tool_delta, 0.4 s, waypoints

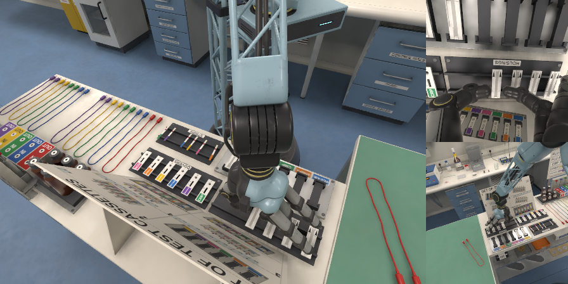R 71 534 241, 5 100 -3, 87 -6 -49, 21, tips 0 -23 158, 30 125 157, 0 21 160, -30 125 157. Camera 565, -4 75 66, 100 5 0

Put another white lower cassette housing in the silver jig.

R500500513500500500501t500501500i500500500m500500500r500499500
